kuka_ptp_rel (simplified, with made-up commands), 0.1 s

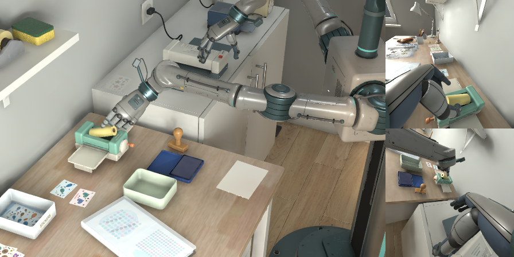R joints 155 55 54 119 80 79 -154, 480 -138 219, 0 0 -100, 98 18 0, 93, tips 15 -10 122, 21 103 119, 4 105 123, -13 105 119, -28 101 98. L joints 96 -2 86 27 36 69 -86, 835 45 126, 56 -35 -75, -53 -85 1, 30, tips 15 -13 122, 15 -81 123, 6 -36 87, -8 -31 78, -18 -32 70. Torso joints 600. Camera 776 1657 1233, -10 -81 -58, -99 11 2

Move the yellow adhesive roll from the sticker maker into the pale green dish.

L: PTP_REL {A1 -0.48, A2 0.16, A3 -0.22, A4 0.32, A5 -0.20, A6 -0.37, A7 0.66}
L: GRIP(23.8)
L: SET_thumb({thumb_x 0.5, thumb_y -3.8, thumb_z -0.5})
L: SET_index({index_x 0.6, index_y 4.7, index_z 0.0})
L: SET_middle({middle_x 0.0, middle_y 0.3, middle_z -2.0})
